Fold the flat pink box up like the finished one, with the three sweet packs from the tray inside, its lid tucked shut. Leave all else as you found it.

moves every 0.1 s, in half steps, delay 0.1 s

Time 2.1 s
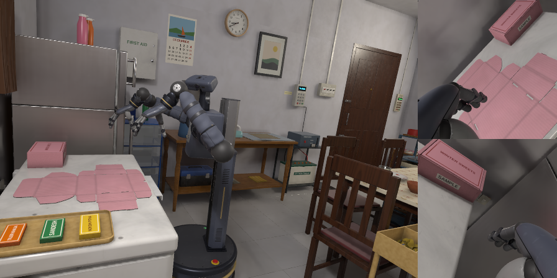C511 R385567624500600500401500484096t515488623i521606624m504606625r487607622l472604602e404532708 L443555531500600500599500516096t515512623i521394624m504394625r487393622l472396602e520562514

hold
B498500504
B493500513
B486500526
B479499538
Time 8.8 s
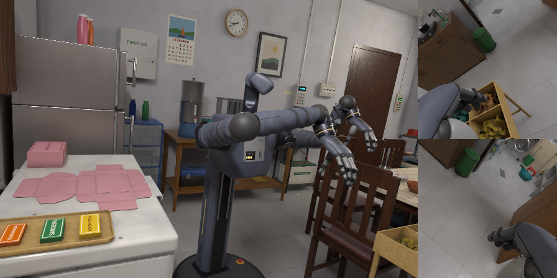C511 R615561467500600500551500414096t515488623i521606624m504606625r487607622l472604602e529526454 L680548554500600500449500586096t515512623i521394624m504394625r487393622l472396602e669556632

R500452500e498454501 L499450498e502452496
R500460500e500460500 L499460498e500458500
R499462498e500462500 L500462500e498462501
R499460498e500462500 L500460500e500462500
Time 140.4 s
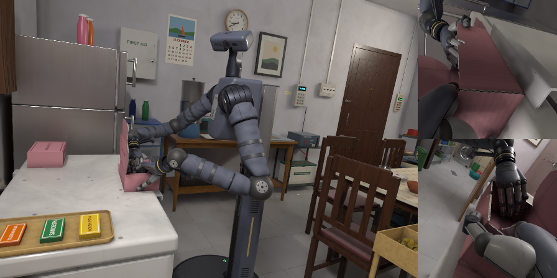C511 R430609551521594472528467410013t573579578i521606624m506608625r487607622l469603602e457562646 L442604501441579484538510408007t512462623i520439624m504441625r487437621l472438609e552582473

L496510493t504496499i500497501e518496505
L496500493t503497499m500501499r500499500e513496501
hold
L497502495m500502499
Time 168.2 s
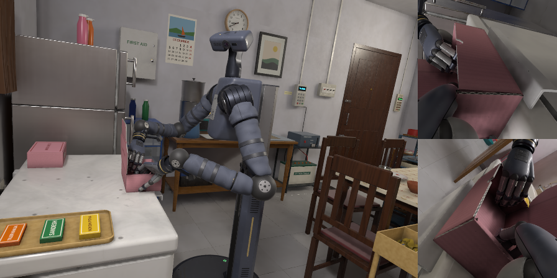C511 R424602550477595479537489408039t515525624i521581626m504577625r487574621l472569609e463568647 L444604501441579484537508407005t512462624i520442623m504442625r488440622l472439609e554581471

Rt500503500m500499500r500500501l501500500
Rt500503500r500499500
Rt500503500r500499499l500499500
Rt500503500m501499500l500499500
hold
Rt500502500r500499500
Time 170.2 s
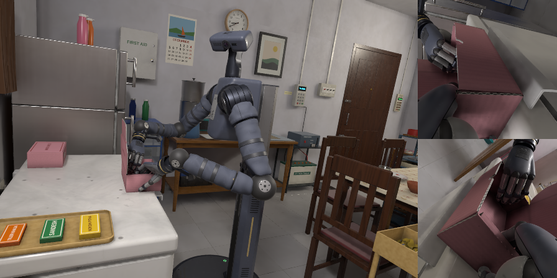C511 R423602551477595480536489407004t516546620i521565623m504566624r488568621l472571609e463568648 L444604501441579484537508407005t512462624i520442623m504442625r488440622l472439609e554580471

Ri500489497r500496499l500497500
R500500493496500498500t504525486m500492498
R500498493490500495500l501497499
R501498494484500493500
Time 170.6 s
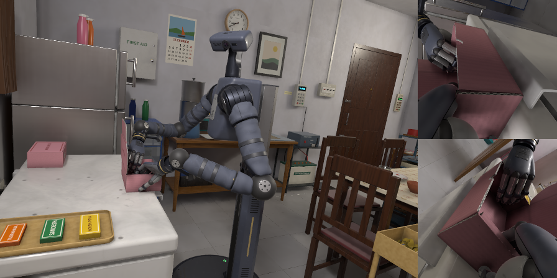C511 R423602551477595479536488407004t516547620i521565624m504566624r488567621l472569610e464568648 L444604501441579484537508407005t512462624i520442623m504442625r488440622l472439609e554580471

R500498496482500495500
R498496494484502493500l500498500
R498498494491502496500r500496499
R499498491501500502500l500497500
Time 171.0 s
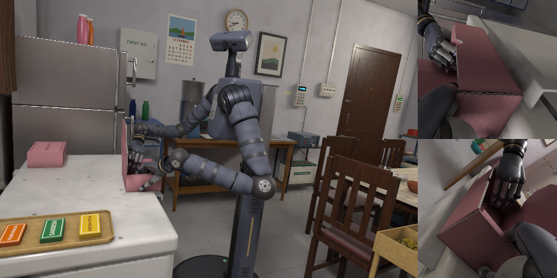C511 R423602552482593469535477409004t516546621i521564624m504566624r488567621l472571609e467569650 L444604501441579484537509407005t512462624i520442623m504442625r488440622l472439609e555580471

R500498488513500506500
R500500488517502508500r500495499
R501500490510502505500l500497500
hold
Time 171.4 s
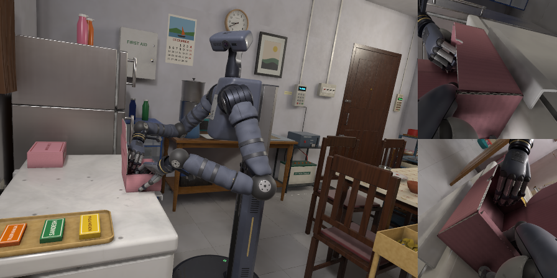C511 R423602551478595477536486408004t516547621i521565624m504566625r488567621l472569609e464568649 L444604501441579484537509407005t512462624i520442623m504442625r488440622l472439609e554580471

Rr501495498
Rl500498500
R500500493496500505500
R502498492493502519500r500496499l500497500
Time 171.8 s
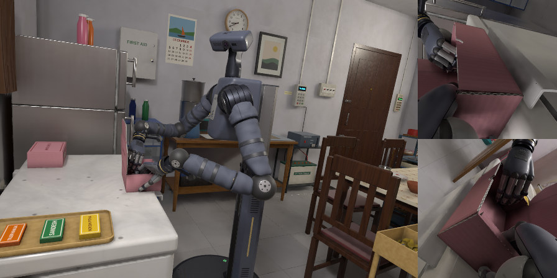C511 R423602551477595479536488408004t516546621i521564624m504565624r488566621l472568610e464568649 L444604501441579484537508407005t512462624i520442623m504442625r488440622l472439609e554580471

R504498491490506530500
R505498492488506534500
R502498492488504534500r500495498l501498499
R502498492489504531500
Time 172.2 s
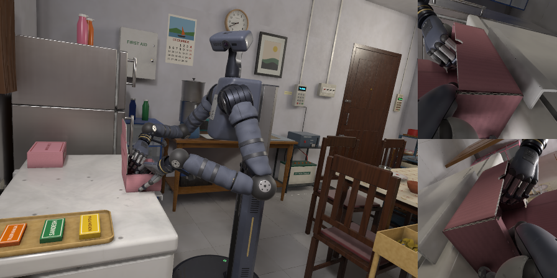C511 R423602551457586474536490407004t516546621i521564624m504566625r488567621l472568610e470570653 L444604501441579484537509407005t512462624i520442623m504442625r488440622l472439609e554580471

R502500492490502525500i500491497l501497499
R499506491492502514500m500493497l500498500
R499512491
R499516491l500498500
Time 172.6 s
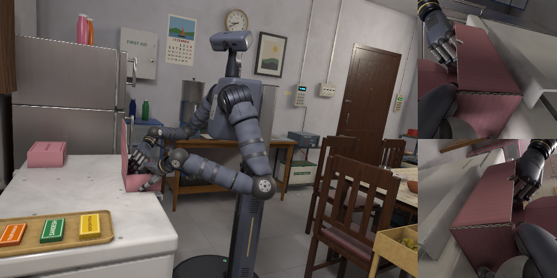C511 R423602551445578471536490407004t516546621i521564624m504565625r487567621l472569609e475572656 L444604501441579484537508407005t512462624i520442623m504442625r488440622l472439609e554580471

R499522491t503526486
R499526491
R499530491t504526485i499488496m500492497r500496499l501497500
R497534492
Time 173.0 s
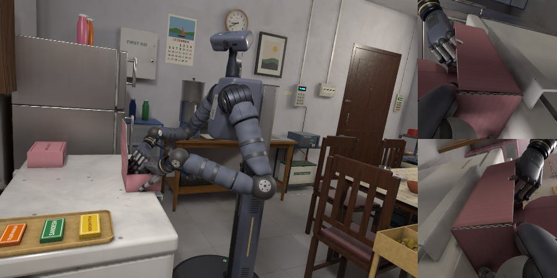C511 R423603551446578470535489407004t515546621i521564623m504565625r487567621l472569609e475572656 L444604501441579483537508407005t512462624i520442623m504442625r488440622l472439609e554580471

R497534492
R497534492
hold
R497534492
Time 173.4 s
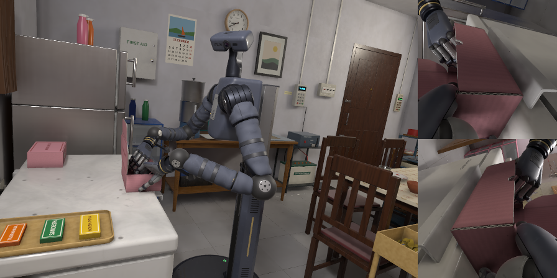C511 R423603551446579470535489407004t514545621i521563623m504565624r487567621l472569610e475572656 L444604501441579483537508407005t512462624i520442623m504442625r488440622l472439609e554580471

hold
R497528492t505522488i499492497m501494497r501497499 L498522497
R497516492t504517492i500495499m501496498 L498512497
R494506490t503514494i500497499r500498500 L492504495
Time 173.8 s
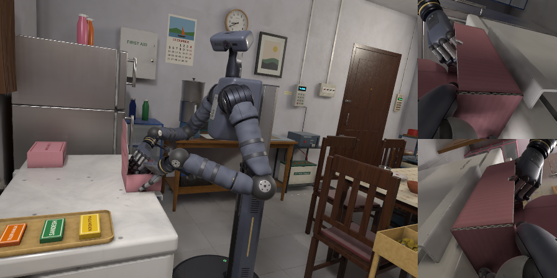C511 R423603551446579470535489407004t514545621i521563623m504565624r487567621l472569610e475572656 L444604501441579483537508407005t512462624i520442623m504442625r488440622l472439609e554581471

R482506486t503511496i500498500m500497499 L483504492
R467506481499498506500t502510496m500498499l500498499 L468504487e475506502
R449508475t501509497i500499500 L452504483i500501500r500502499e458512501
R435508472t501508497 L438504480498498501500
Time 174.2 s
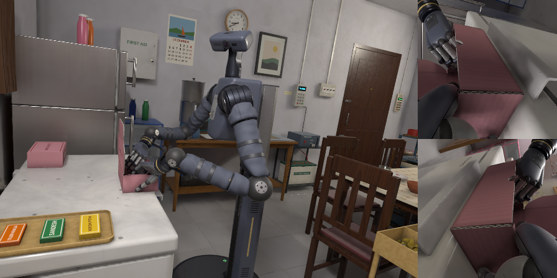C511 R419603549446578470537490407005t515545621i521565624m504566625r487567622l472568609e473571654 L440603498441579483537507407006t513462624i520441624m504442625r488440622l472439609e551581470

R430508471499498503500t501507497l500499500 L434504478r500501500
R435508472 L440504479501498502500
R453508478 L454504484t502487496
R470508486499500503500m500498500 L471504492
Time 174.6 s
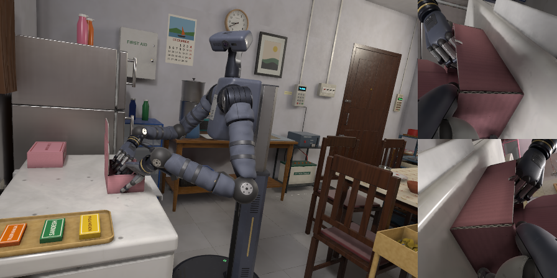C511 R405603543446578469538490408006t515544622i521565624m504566624r487567622l472569609e464569645 L427603493441579481538507408006t513462624i520441624m504442625r488440622l472440609e539583468

R486508492 L487504499r500502499
Rt500507498 L494504502t502487495
hold
Lr500501500
Rt500505499i500499500m500499500r500499500 L498506501
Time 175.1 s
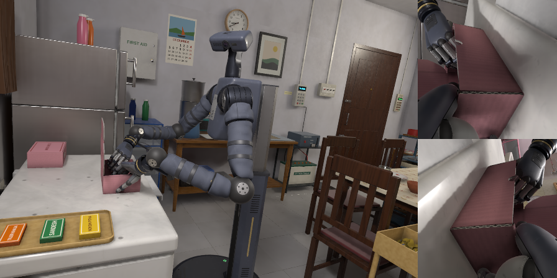C511 R403603542446578469538490408006t515544622i521565624m504566625r487567622l472568609e462569643 L425603493441579481538507408006t513463624i520442624m504442625r487441621l472440609e535584467

R497506495499500503500t500501499i500499500m500499500r500499500l500499500 L498510501
R498504494500500504500t500499500i500501500m500501500r500501500l500501500 L498516501
R498502494t500498500i500503500m500503500r500503500l500503500 L498522501t501487496i500499500m500503499
R501500494502500503500t500497500i500505500m500505500r500505500l500505500 L498524501500500500500
R501498494503500505500t500490500i500507500m500507500r500507500l500507500 Lt504486496i501499500r500502499
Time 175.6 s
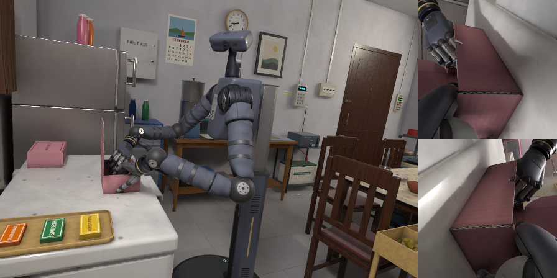C511 R403602542445578469538491408010t515542623i521566624m504567625r487568622l473569609e462569643 L425604493441578482538507408006t512463624i520442623m504442625r487441622l472440609e535583467

R498496494t500479501i500510501m500508500r500508500l500508500
R497496495502500503500t500480501i500507501m500504500r500503500l500504500
R499488498503500501500t500487501i500502501
R506464501503504498500 L498524501
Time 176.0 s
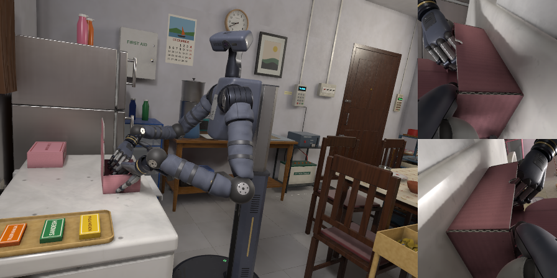C511 R403601541443577471538494408037t515523624i521576625m504575625r487576622l473578609e462569642 L425604493441578482539508408006t513462624i520441623m504442625r487441621l472440609e535584468

R508442505504510495500
R508436505503510493500
R504440507504512491500
R496448512504518481500
